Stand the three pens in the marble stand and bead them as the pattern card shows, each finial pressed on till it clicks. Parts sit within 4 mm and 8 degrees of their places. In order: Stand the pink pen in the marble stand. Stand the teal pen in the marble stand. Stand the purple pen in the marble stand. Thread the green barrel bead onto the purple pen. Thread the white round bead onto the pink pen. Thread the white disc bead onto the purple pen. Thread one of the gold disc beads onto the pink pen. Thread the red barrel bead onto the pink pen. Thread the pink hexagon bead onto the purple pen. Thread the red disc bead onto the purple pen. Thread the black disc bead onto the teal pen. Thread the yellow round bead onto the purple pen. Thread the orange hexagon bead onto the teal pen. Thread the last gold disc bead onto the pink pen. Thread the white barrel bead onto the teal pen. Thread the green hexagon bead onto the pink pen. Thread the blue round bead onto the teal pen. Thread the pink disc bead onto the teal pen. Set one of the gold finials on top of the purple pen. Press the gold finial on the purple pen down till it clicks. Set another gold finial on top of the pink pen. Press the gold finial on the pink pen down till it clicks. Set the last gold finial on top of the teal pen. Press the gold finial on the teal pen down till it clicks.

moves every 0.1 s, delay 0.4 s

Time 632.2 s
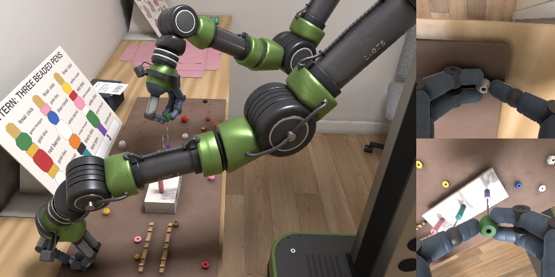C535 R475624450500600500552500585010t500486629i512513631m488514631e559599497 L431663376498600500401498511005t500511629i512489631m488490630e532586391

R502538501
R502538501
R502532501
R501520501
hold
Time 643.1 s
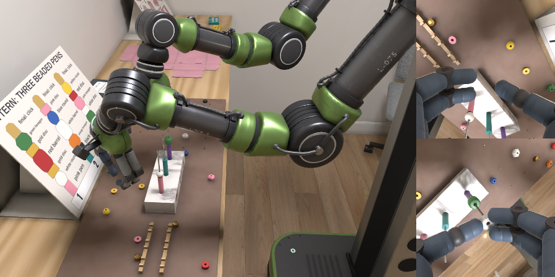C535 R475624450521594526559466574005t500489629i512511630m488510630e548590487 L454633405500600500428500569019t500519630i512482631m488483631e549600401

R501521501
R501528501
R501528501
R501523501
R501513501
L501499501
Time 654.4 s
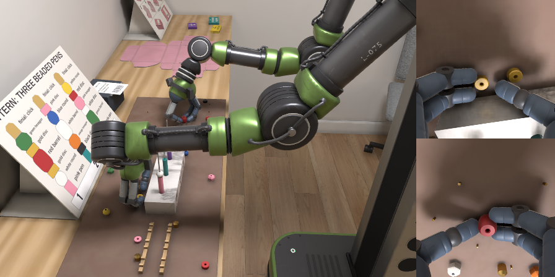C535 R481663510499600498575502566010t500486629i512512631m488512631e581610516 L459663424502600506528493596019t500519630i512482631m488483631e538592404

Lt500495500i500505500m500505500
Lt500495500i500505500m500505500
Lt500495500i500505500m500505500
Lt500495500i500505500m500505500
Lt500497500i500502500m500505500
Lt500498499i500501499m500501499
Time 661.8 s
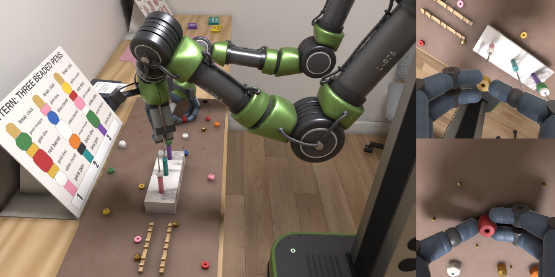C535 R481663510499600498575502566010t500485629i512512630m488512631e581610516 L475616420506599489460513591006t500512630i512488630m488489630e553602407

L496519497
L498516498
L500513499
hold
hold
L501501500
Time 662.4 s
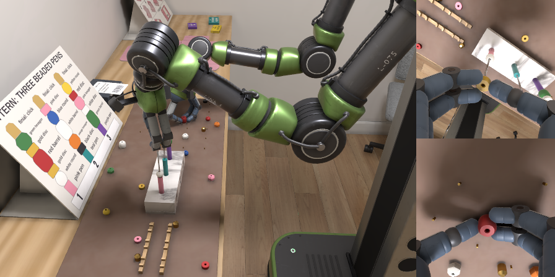C535 R481663510499600498575502566010t500485629i512512631m488512631e581610516 L473621419506599489460513591006t500512630i512488630m488489630e554602406

hold
hold
hold
L502491500
L503482501
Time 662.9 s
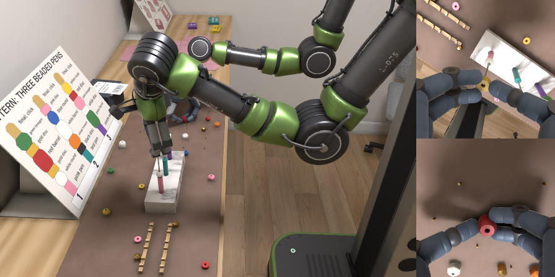C535 R481663510499600498575502566010t500485629i512512631m488512631e581610516 L473624419506599489460513591006t500512630i512488630m488489630e555603406

L505475503
L506475505
L506482504
hold
L502496501
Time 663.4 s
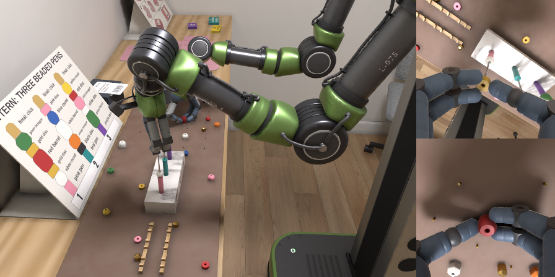C535 R481663510499600498575502566010t500485629i512512631m488512631e581610516 L473620419505599489460513591006t500512630i512488630m488489630e554602406

hold
hold
hold
L499506498t500498499i500501500
L496513496
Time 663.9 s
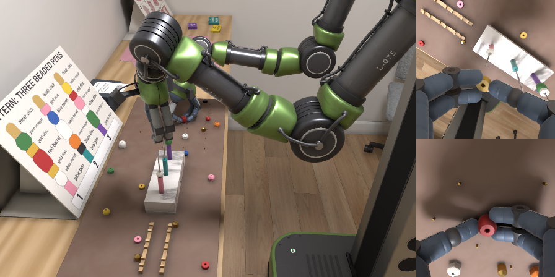C535 R481663510499600498575502566010t500485629i512512631m488512631e581610516 L474616420505599489460512591006t500512630i512488630m488489630e553602407

L495518495
L496519496
L499516498
L500513499
hold
hold
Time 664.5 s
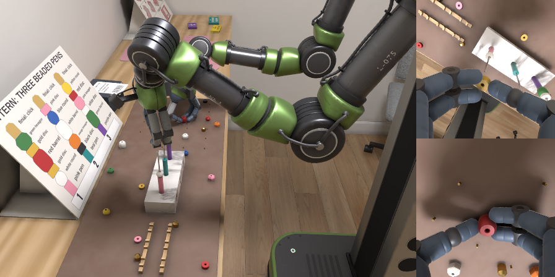C535 R481663510499600498575502566010t500485629i512512631m488512631e581610516 L473619419506599489460513591006t500511629i512488630m488489630e553602406

hold
hold
L502506500
L502513500
L502524500
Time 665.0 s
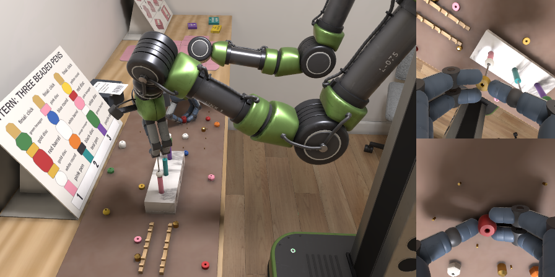C535 R481663510499600498575502566010t500485629i512512631m488512631e581610516 L473624419506599489460513591006t500511629i512488630m488489630e555603406

L501531499
L501531499
L501526499
L502516500
hold
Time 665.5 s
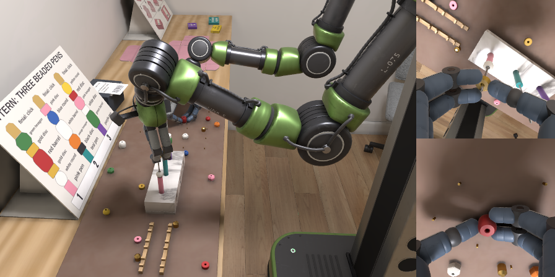C535 R481663510499600498575502566010t500485629i512512631m488512631e581610516 L473629419506599489460513591006t500511629i512488630m488489630e556604406

hold
Li500502499
hold
hold
R501492500 Lt500499500i500501499
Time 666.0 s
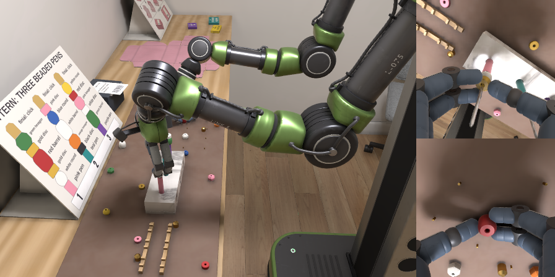C535 R481663510499600498575502566010t500485629i512512631m488512631e581610516 L473638419506599489460513591006t500511629i512488630m488489630e559605406

R501484499500499500500 L501498500t500499500i500499500m500501500
R500471493500496500500 L501491500t500502500i500498500m500498500
R499462484501491499500 L501482500t500503500i500497500m500497500
R496454468501484499500 L501468500t500505500i500496500m500495500
R494451453502478498500 L501458499t500506500i500496500m500495500
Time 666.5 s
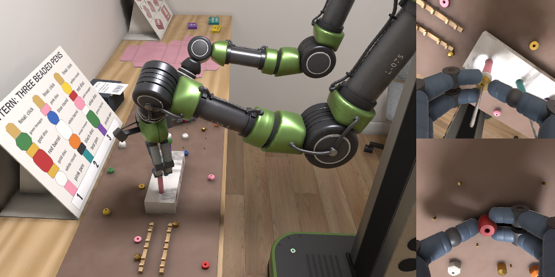C535 R481661510499600498575502566010t500485629i512512631m488512631e581610516 L473638419506599489460513591006t500511629i512488630m488489630e560605406

R493450441502474498500 L503456494500496500500
R492451435502471498500 L508462487500490500500
R492452433501469499500 L516474473501482501500
R492454432500468499500 L524487459501474502500
R493455432500467499500 L530504446502467503500
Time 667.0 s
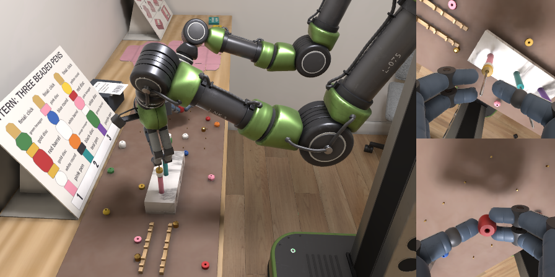C535 R480646500500600500562500579010t500485629i512512631m488512631e577609515 L473627419505599489460512591016t500517629i512483630m488484630e557604406

R494455431500466499500 L534518440503461504500
R494457430500465499500 L535531438503458505500
R494459430500465499500 L534540440503457506500
R495462429499465500500 L532546442503458507500
R496466427498466500500 L530550446503460508500
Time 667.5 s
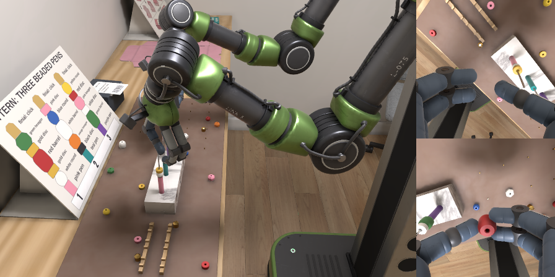C535 R476627472501600502522497598010t500485629i512512631m488512631e561602507 L481621405506600492434510574019t500518629i512483631m488483630e562606403

R498473426498467500500 L527551452502465508500
R500482426498469500500 L523550462502471507500
R502496435498473500500 L516543475500481505500
R503508449498478500500 L509533488500489503500
R503517468498485500500 L504520496
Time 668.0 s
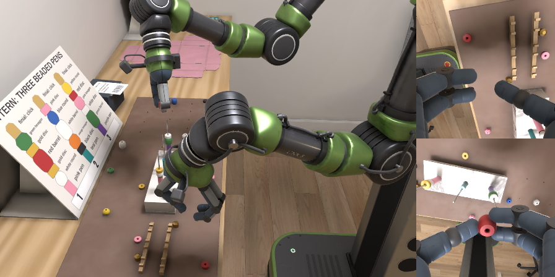C535 R474611440500600503468498595010t500485629i512512631m488512631e542585488 L494640379498600501402498520019t500518629i512482631m488483630e590612403

R502519484498491500500
R502514495
R502507499 L501500502
hold
hold
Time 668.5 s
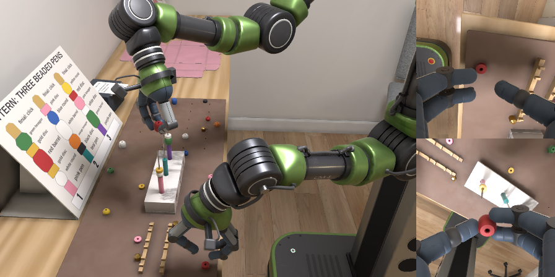C535 R475612420500600501443499582010t500485629i512512631m488512631e538575477 L498652372494600501400494502019t500518629i512482631m488483630e598612405

hold
hold
hold
R501499502
R501499503
hold
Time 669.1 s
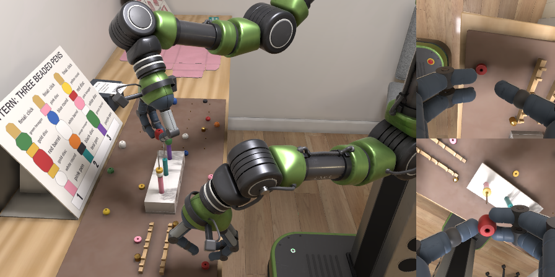C535 R475615419500600500441500581010t500485629i512512631m488512631e538575476 L498653373494600501400494502019t500518629i512482631m488483630e598612406

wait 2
R499506500 L501505502
R497513498 L501512502
R496518497 L501521503499500501500
R497519498 L501525502
R499516499i500497498m500498499 L501523502
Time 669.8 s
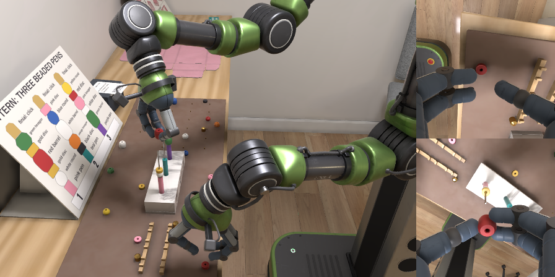C535 R475615419500600500441500581010t500485629i512512631m488512631e538575477 L498653373494600501400494502019t500518629i512482631m488483630e598612406

R501513501 L501517501
L501510501
hold
R501500501
hold
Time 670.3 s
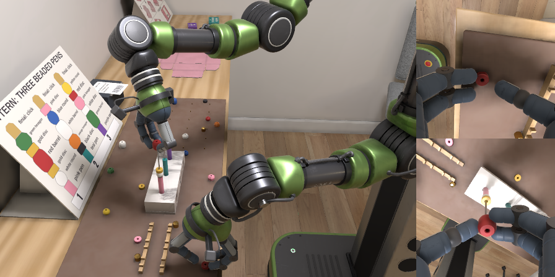C535 R473622418500600500441500581010t500485629i512512631m488512631e537574476 L498662373493600500400493502019t500518629i512482631m488483630e599612406

hold
Lm500500501
R501505501 Lt500495500i500504500m500504500
R501515501i500498499m500498500
R501525500 Lt500495500i500505500m500505500
R501531500 Lt500495500i500505500m500504500
R502527500m500498499 Lt500495500m500504500
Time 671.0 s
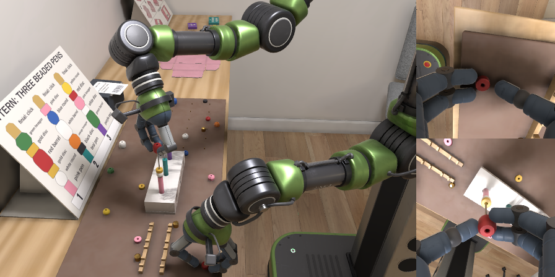C535 R473624418500600500441500581010t500485629i512512631m488512631e537574476 L498663373493600500400493502017t500517629i512483630m488483630e600612406

R502517501 Lt500498500i500505500m500504500
Lt500499499i500501499m500501499
hold
Lt500498498
hold
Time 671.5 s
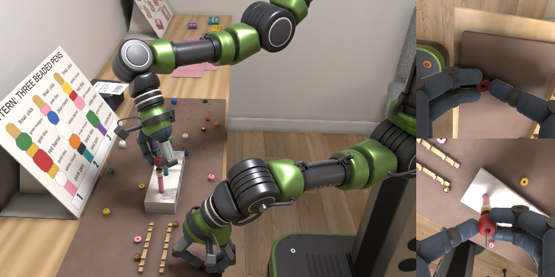C535 R473634418500600500441500581010t500485629i512512631m488512631e537574476 L498663373493600500400493502007t500511630i512488631m488488631e600612406

hold
Rt500501499i500499499m500499499
Rt500499500i500499500m500499500
Rt500498500i500502500m500502500
Rt500497500i500503500m500503500
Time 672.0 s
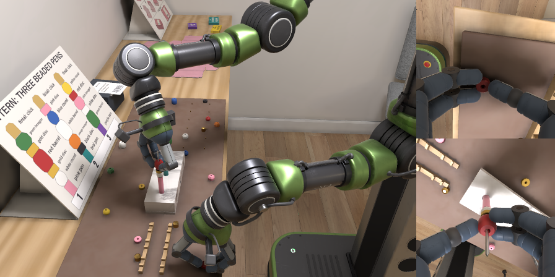C535 R473635418500600500441500581010t500485629i512512631m488512631e537574476 L498663373493600500400493502007t500511629i512488630m488488630e600612406

Rt500496500i500505500m500505500
Rt500495500i500507500m500507500
Rt500497500i500505500
hold
Rm500501499
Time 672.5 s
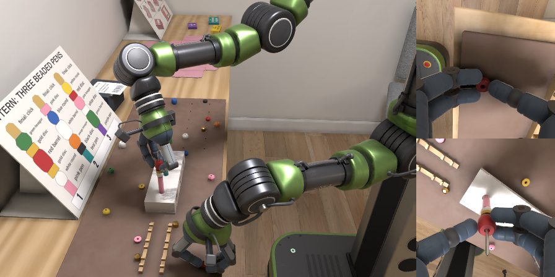C535 R473635418500600500441500581015t500483629i512514631m488514631e537574476 L498663373493600500400493502007t500511629i512488630m488488630e600612406

hold
R501495501
R501488501
R501477501
R502465501
R505460503500499500500
R512463508 Lt500499500i500502499
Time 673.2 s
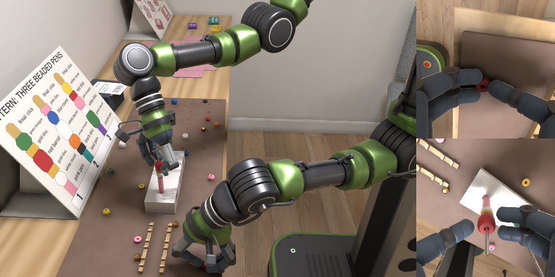C535 R473634418500600500441500581024t500479629i512520631m488520630e537574476 L498663373493600500400493502007t500511629i512488630m488488630e600612406

R523475515502501498500
R534489523504505497500
R542506529506513497500
R547524533507524498500
R548540534505534500500
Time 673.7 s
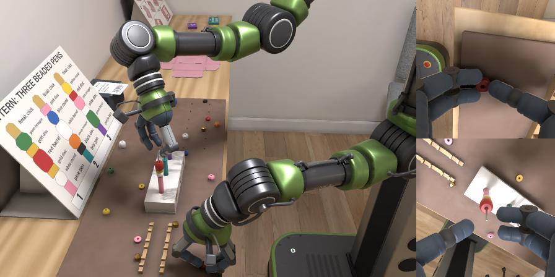C535 R474623419500600500440500580024t500479629i512520631m488520630e538575477 L498663373493600500400493502007t500511629i512488630m488488630e600612406

R545552533501542503500
R540558530496543504500
R534561526493540505500
R525555519493530504500
R515543511495518503500
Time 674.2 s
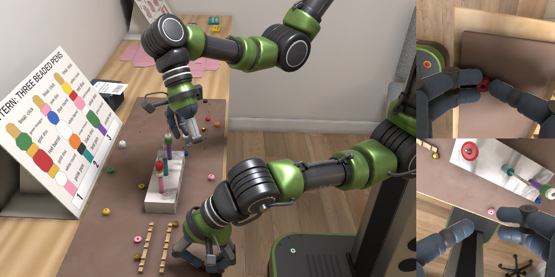C535 R490626430503600506460495591024t500479629i512520631m488520630e553592485 L498663373493600500400493502007t500512629i512488630m488488630e600612406

R506528505
hold
R501506501
hold
hold
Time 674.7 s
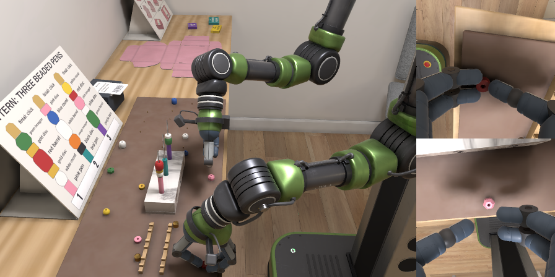C535 R502649439500600499509501600024t500479629i512520631m488520630e577608500 L498663373493600500400493502007t500512629i512488630m488488630e600612406

hold
hold
hold
R501499500
hold
